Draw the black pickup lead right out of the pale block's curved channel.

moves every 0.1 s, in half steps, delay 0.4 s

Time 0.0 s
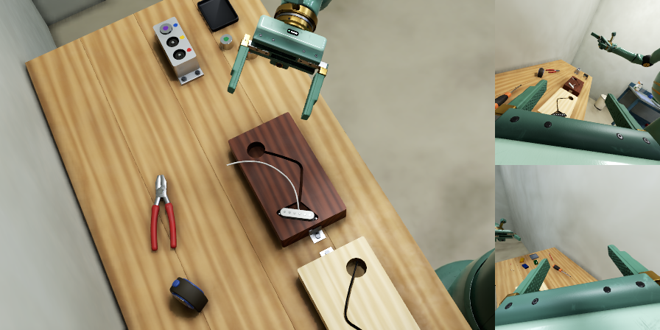C563 R481721384470508405409468527110e567707455 L552754273439506579576476561110e646715249

hold
R500504500 L500504500
R500518500e499516503 L500518500e499516496
R502536499e498532505 L500536500e500532494
R500550500e500542504 L500550500e498542494
R500550500e498542501 L500550500e495542498
R500548500e500542500 L502548499e497542499
R500542500e501542502 L502544499e499540498
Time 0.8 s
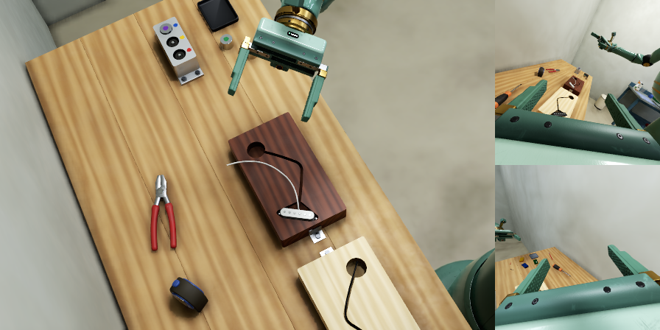C563 R481724384470508405409468527110e567708455 L552757273439506579576476561110e645716249

R501536502e500538504 L500536500e502538495
R503522501e498530507 L500522500e507530491
hold
R500500500
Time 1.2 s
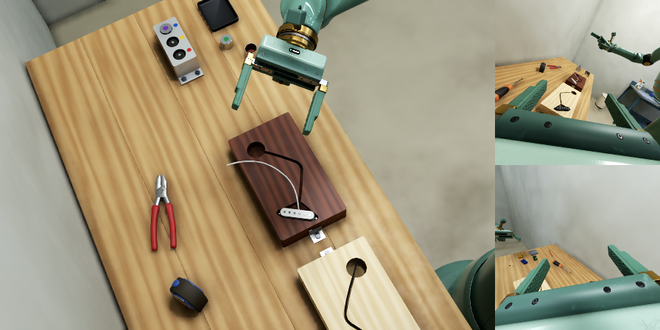C563 R481734384470508405409468527110e567717455 L552768273439506579576476561110e645725248

hold
hold
hold
R504508494509500494497
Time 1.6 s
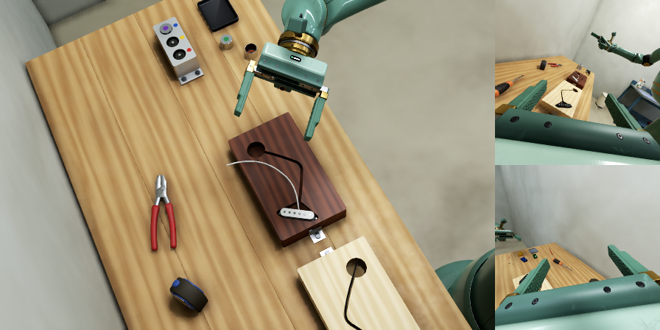C563 R481738384470508405409468526110e567724456 L552772273439506579576476561110e646732247

R507518486518498491491
R512528480525496486500
R512532476529496482493
R515538473533496480500
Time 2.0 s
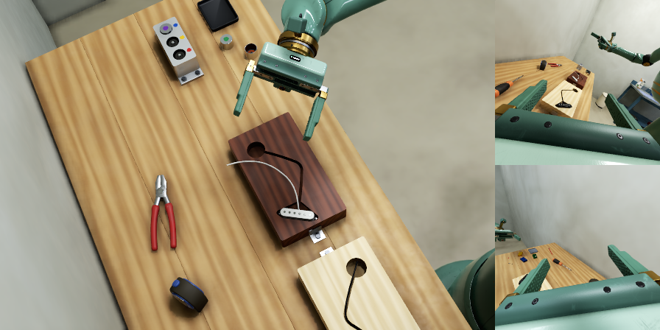C563 R481738384470508405409468527110e567723456 L552772273439506579576476561110e646731247

R518540474533498480492
R519542473533498480500
R523546472536498482490
R524550469536500482500
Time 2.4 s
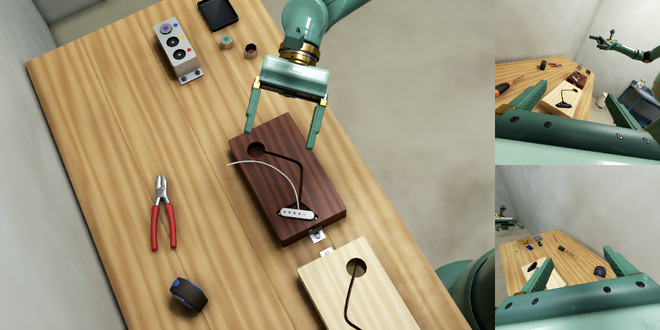C563 R484745379474529408405474519094e563718460 L552772273439506579576476561110e646731247

R528554467534502482487
R533558463535504484500
R536564460535506484484
R539572457535508486500
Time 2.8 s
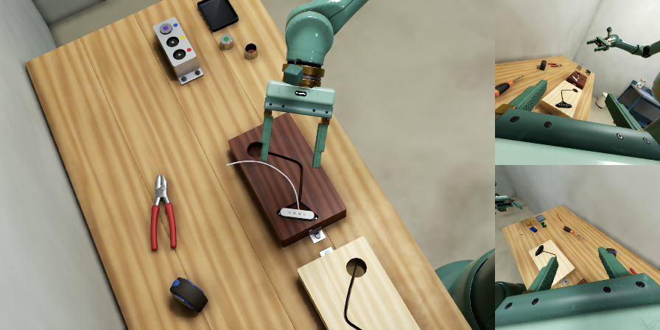C563 R488754373481554418402484512076e555710462 L552772273439506579576476561110e646731247

R544580455536510488483e482546445
R546584454535512491500
R545586456534514493479
R543588462534516493500
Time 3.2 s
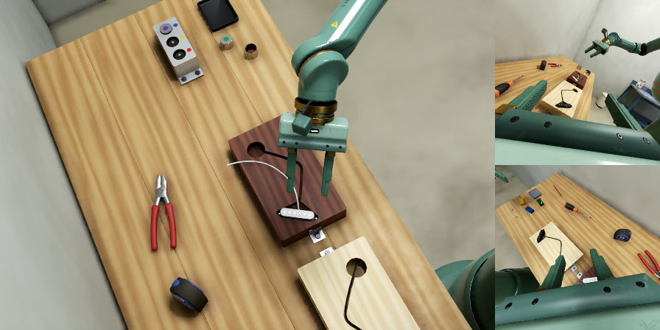C563 R495767365486574434401492512047e548710457 L552772273439506579576476561110e646731247

R541586467535516491500
R537580473534514489500
R531574479533512487500e477516421
R525564488533510487500e469502422
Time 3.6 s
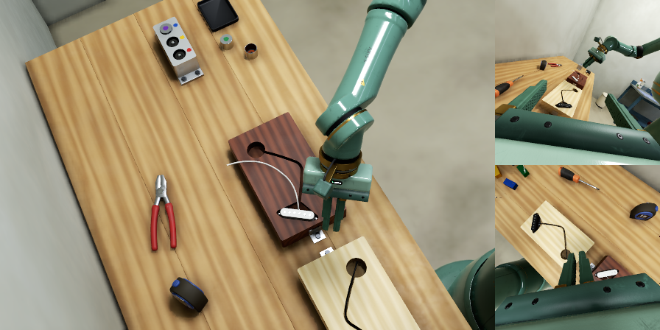C563 R503783356487587453402495518008e545720444 L552772273439506579576476561110e646731247

R519556493533510485500e468496420
R514542497529508486500e472492429
R508528499522506489500e476490445
R504512500513504495500
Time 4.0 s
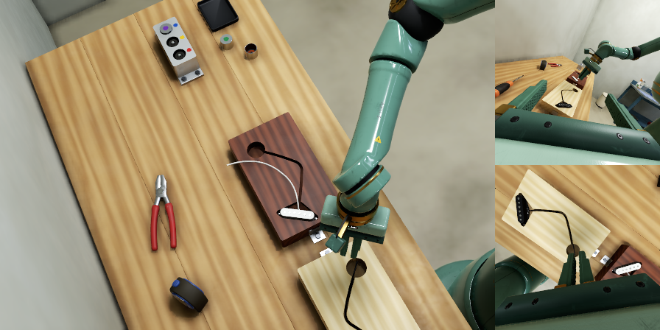C563 R512802350492598480404498528008e543727427 L552772273439506579576476561110e646731247

hold
R501500502
hold
hold
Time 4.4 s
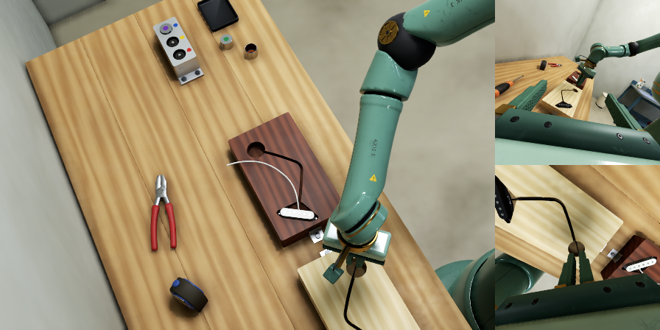C563 R514811349500600499406500533008e537726413 L552772273439506579576476561110e646731247

R503508501499498498500
R503518503e500500494
R505524502500498500500e501500491
R503526503e502502488
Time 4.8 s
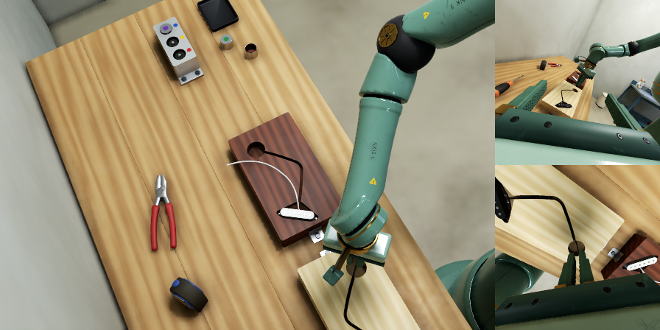C563 R514811349500600500406500533008e536725411 L552772273439506579576476561110e646731247

R504528500e504504488
R500526500e503504486
R500524500e501502487
R500520500e502502488
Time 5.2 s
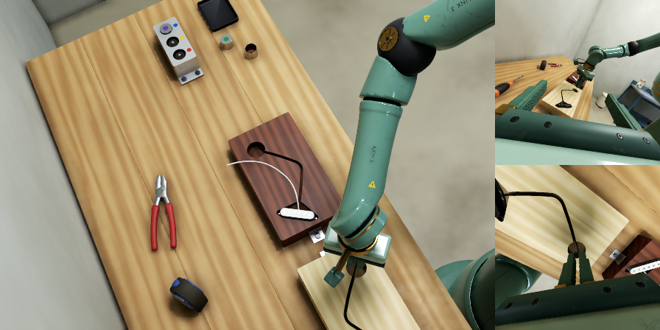C563 R514814350500600500405500532008e537725410 L552772273439506579576476561110e646731247

R500516500e505502490
R501514502
R500516500
R500516500
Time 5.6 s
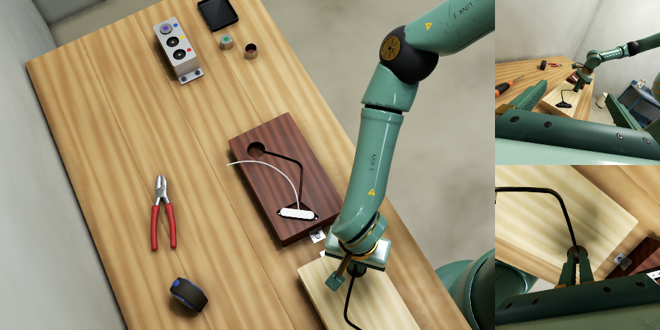C563 R515820350500600500405500532008e537726407 L552772273439506579576476561110e646731247

R500512500
R500508500
hold
hold
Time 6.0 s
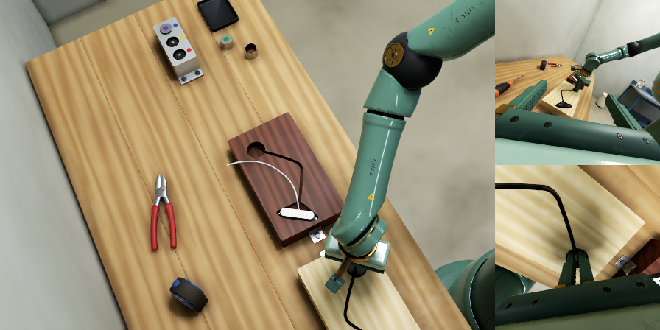C563 R515823350500600500405500532008e538727405 L552772273439506579576476561110e646731247

hold
R500500500500500500492
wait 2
R501498502
hold
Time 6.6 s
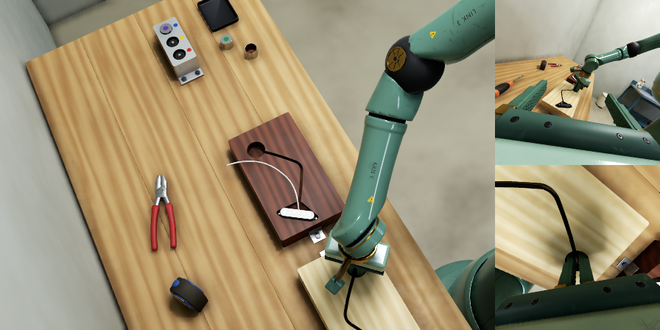C563 R515825350500600500405500532008e539728403 L552772273439506579576476561110e646731247

hold
hold
R499490498
R499478498
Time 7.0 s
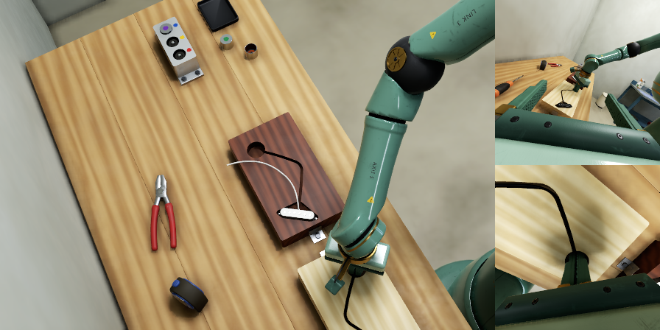C563 R515825350500600500405500532002e539728403 L552772273439506579576476561110e646731247

R499468498
R499462496498500501500
R495450487491496504500
R490442480483492507500
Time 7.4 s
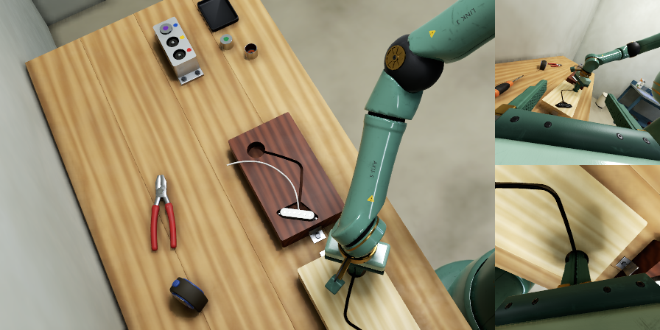C563 R515824350500600500405500532002e539728404 L552772273439506579576476561110e646731247

R489438483477488507500
R490436491475486508500
R494444500477488507500
R498458507483492505500
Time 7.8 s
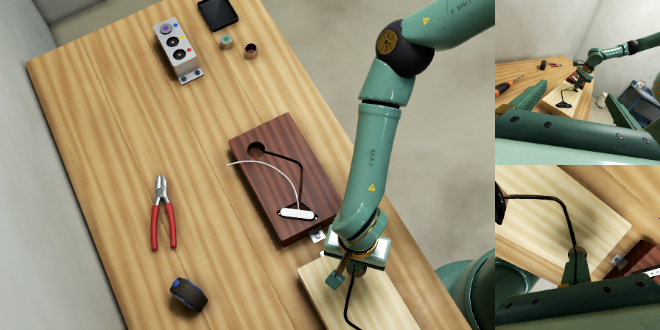C563 R514815348498600496405499530002e536725409 L552772273439506579576476561110e646731247

R500476506491496504500
hold
hold
hold
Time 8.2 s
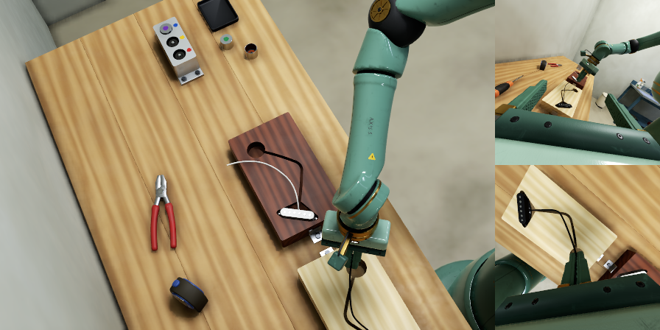C563 R512803346494598479402498522002e533720420 L552772273439506579576476561110e646731247

hold
R512506508494496500500
R524512516486492503500
R529522525478488509500
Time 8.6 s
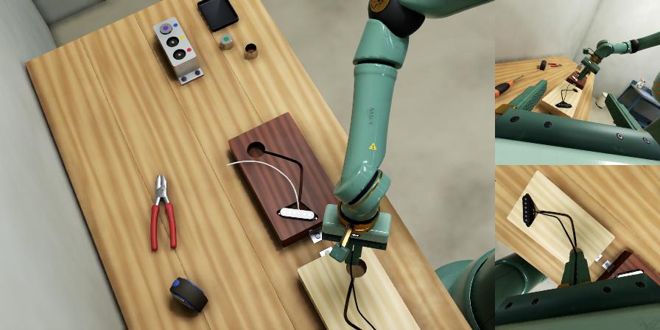C563 R512801347493597477402498521002e534719424 L552772273439506579576476561110e646731247

R531532531472486511500
R528546532470486512500
R519554527471486509500
R512552519478488509500
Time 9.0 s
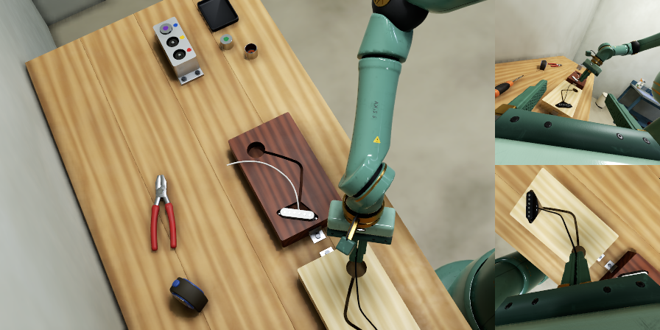C563 R515803349492595470402498517002e536720428 L552772273439506579576476561110e646731247

R506542515481492507500
R504530509487494505500
R500520504493496503518
R499510503
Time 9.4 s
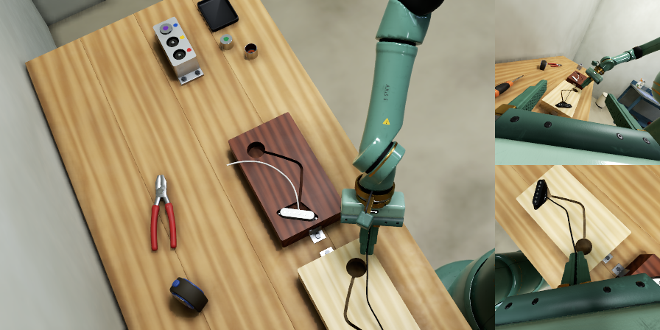C563 R520813355490587451401493508002e544723437 L552772273439506579576476561110e646731247

hold
hold
R500500500
hold
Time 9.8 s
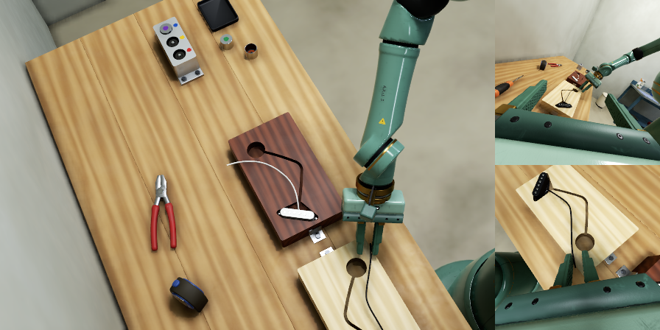C563 R521819356490582444401491505020e546725437 L552772273439506579576476561110e646731247

hold
hold
hold
R501478504
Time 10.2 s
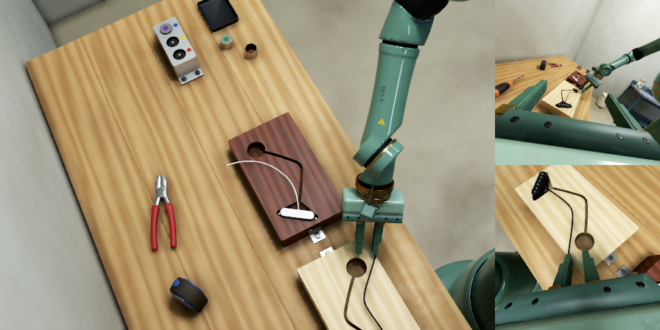C563 R520819357490582444401491505020e546725437 L552772273439506579576476561110e646731247

R502454510499500503540
R504430520499500503540
R507416529500500500540
R508420531499500498535
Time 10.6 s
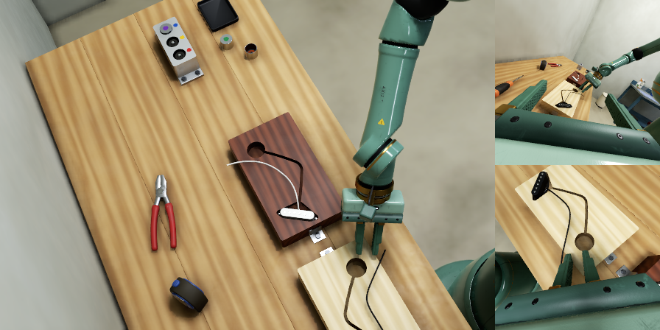C563 R520818357490582444401491505020e546725437 L552772273439506579576476561110e646731247

R508438527
R506466515
R502488506500500500500
hold
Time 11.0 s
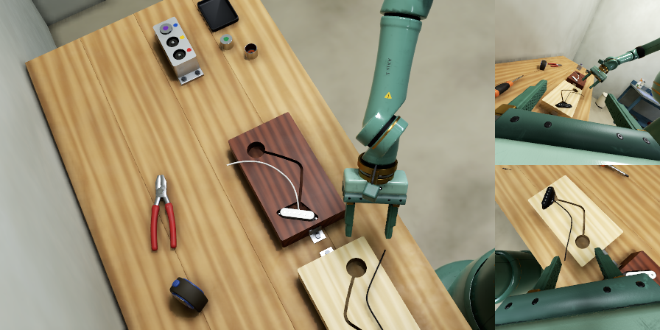C563 R521803361488582444401489505077e547718447 L552772273439506579576476561110e646731247

hold
hold
hold
hold
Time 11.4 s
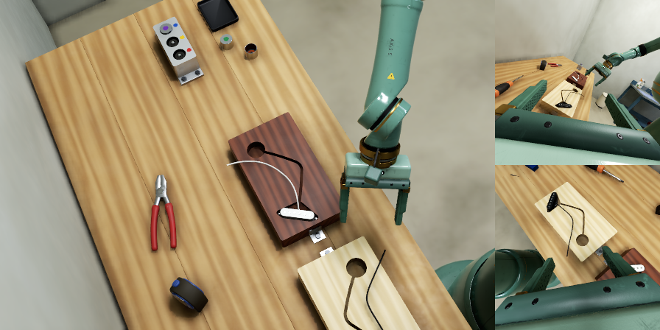C563 R522797364489582444401490505090e547713453 L552772273439506579576476561110e645731247

hold
hold
hold
hold
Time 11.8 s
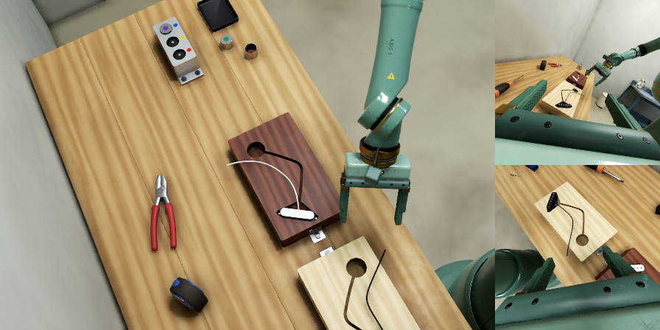C563 R522797364489582444401490505090e547713453 L552772273439506579576476561110e646731247

hold
hold
hold
hold
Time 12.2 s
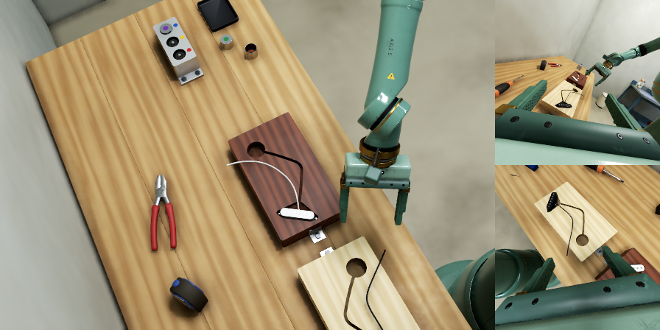C563 R522797364489582444401490505090e547713453 L552772273439506579576476561110e646731247

done
